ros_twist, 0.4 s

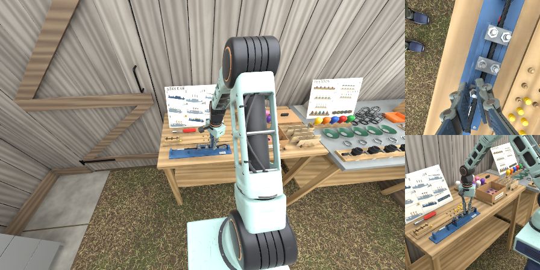R 511 -2 79, 1 0 -100, 86 51 1, 13. Base. Camera -1 126 725, 68 -8 -73, -12 -99 0

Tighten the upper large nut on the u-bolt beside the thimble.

twist: {linear: {x: -0.008, y: -0.007, z: 0.000}, angular: {x: -0.01, y: 0.01, z: 1.23}}
gripper: {position: 0.028}
cmd_vel: {linear: {x: 0.000, y: 0.000}, angular: {z: 0.000}}
